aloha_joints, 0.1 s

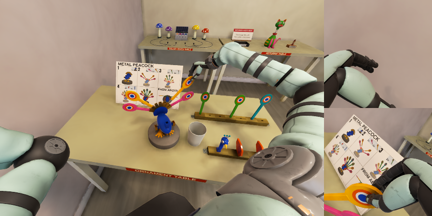R joints 31 88 -22 91 114 -60 39, 502 -445 330, 11 37 -92, 99 -13 7, 1, tips 13 32 104, 17 46 105, 3 45 105. L joints 79 -10 48 131 -31 -98 89, 408 447 570, 94 29 -20, 32 -93 17, 81, tips 13 10 103, 18 -89 104, 3 -89 105. Torso joints 447. Base. Head -28 43. Camera 67 -41 653, 65 -35 -68, -47 -88 0
[1.376, -0.174, 0.845, 2.289, -0.547, -1.705, 1.547, 1.00, 0.013, 0.010, 0.103, 0.018, -0.089, 0.104, 0.003, -0.089, 0.105, 0.533, 1.542, -0.382, 1.591, 1.983, -1.047, 0.682, 0.02, 0.013, 0.032, 0.104, 0.017, 0.046, 0.105, 0.003, 0.045, 0.105, 0.447, 0.000, 0.000, 0.000, -0.490, 0.744]

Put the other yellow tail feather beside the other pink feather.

[1.376, -0.174, 0.845, 2.289, -0.547, -1.705, 1.547, 1.00, 0.013, 0.010, 0.103, 0.018, -0.089, 0.104, 0.003, -0.089, 0.105, 0.532, 1.536, -0.387, 1.595, 1.971, -1.041, 0.688, 0.00, 0.014, 0.043, 0.100, 0.017, 0.039, 0.102, 0.004, 0.041, 0.103, 0.447, 0.000, 0.000, 0.000, -0.490, 0.744]
